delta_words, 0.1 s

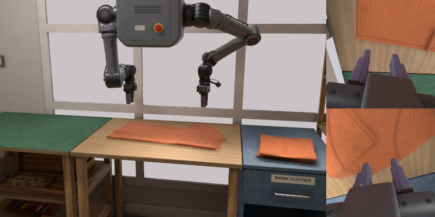R 251 487 2063, 0 100 0, 33 0 94, 39. L -220 509 2246, 0 100 0, -33 0 -94, 40. Base. Camera 1478, 0 24 97, 100 0 0

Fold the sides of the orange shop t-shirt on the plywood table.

R right 9 down 5 away 33 L right 1 down 10 away 13
